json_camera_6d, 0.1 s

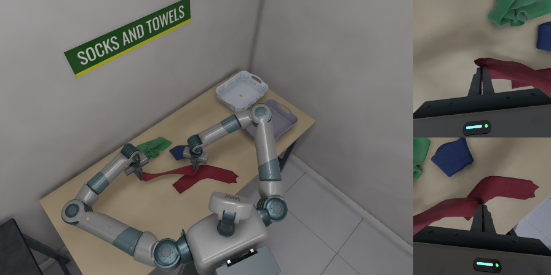R -60 169 1521, -3 54 84, 95 27 -14, 2. L -369 212 1487, -3 54 84, 79 -50 35, 4. Base. Camera 1487, 1 -58 -82
{"right": {"position": [-0.060, 0.169, 1.521], "rotation": [0.302, -0.797, 0.524, 0.953, 0.270, -0.139], "gripper": 0.002}, "left": {"position": [-0.369, 0.212, 1.487], "rotation": [-0.613, -0.674, 0.411, 0.789, -0.502, 0.354], "gripper": 0.004}, "base": [0.000, 0.000, 0.000]}

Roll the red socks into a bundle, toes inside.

{"right": {"position": [0.013, 0.141, 1.544], "rotation": [0.293, -0.808, 0.511, 0.956, 0.260, -0.137], "gripper": 0.001}, "left": {"position": [-0.297, 0.187, 1.508], "rotation": [-0.625, -0.671, 0.398, 0.780, -0.517, 0.352], "gripper": 0.006}, "base": [0.000, 0.000, 0.000]}
